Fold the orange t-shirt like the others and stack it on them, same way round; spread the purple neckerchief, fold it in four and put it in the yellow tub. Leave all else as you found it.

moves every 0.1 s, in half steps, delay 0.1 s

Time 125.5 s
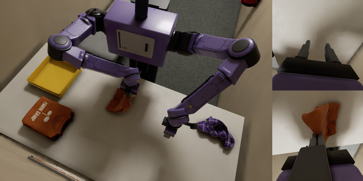C561 R491731374495600502406495534008e415647390 L544724318500600501459500409050e601627363

R449452520498500494500
R449452520498500494500e434480552
R447452520498502494500e432488558
R443454520498502494500
R441454518498502494500
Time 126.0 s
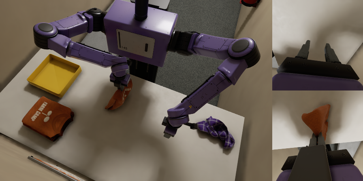C561 R479720379500600500406500535008e399643403 L544724318500600501459500409050e601627363

R442456514498502494500
R440456510498502494500e442502576
R440456506498502494500e446508576
R438458500498502494500e452512577
R440458492498502494500e464510569
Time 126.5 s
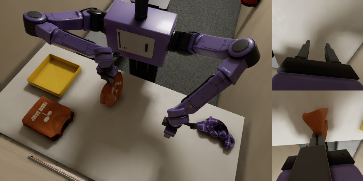C561 R467710382506600498407506536008e388643417 L544724318500600501459500409050e601627363

R443460482498504496500e470512559
R445464472498504496500
R445468466498502496500
R447470464498502496500
R449474464498502496500
